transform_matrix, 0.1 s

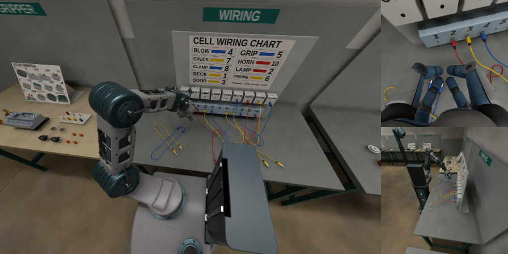R 31 -490 144, -9 -52 -85, -54 74 -40, 16, tips 0 -17 158, 20 0 157, 0 18 158, -18 0 158. Base. Head -83 52. Camera -51 89 737, 7 -62 -78, -99 -12 0
matrix: -0.837 -0.540 -0.094 0.031 -0.419 0.741 -0.524 -0.490 0.353 -0.399 -0.846 0.144; gripper: 0.016; thumb: 0.000 -0.017 0.158; index: 0.020 0.000 0.157; middle: 0.000 0.018 0.158; ring: -0.018 0.000 0.158
base: 0.000 0.000 0.000
head: -1.450 0.902

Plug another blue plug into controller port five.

matrix: -0.894 -0.431 -0.124 0.076 -0.346 0.838 -0.423 -0.449 0.287 -0.335 -0.898 0.136; gripper: 0.011; thumb: 0.000 -0.015 0.158; index: 0.015 0.000 0.157; middle: 0.000 0.015 0.158; ring: -0.014 0.000 0.157
